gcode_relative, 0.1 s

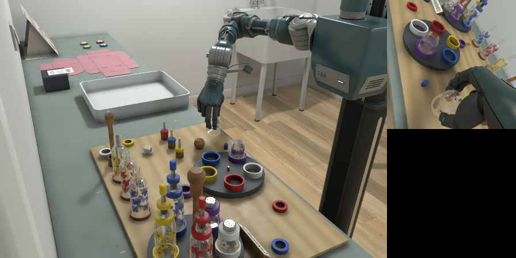R 399 -179 86, 0 0 -100, 70 71 0, 37, tips 15 19 124, 24 71 125, 6 72 125, -10 40 61, -21 40 55. Base. Camera 930 747 621, -39 -79 -47, -90 44 0

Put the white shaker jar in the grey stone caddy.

G91 G1 X0.6 Y14.4 Z15.1 A-0.2 B0.1 C0.5 S22.4
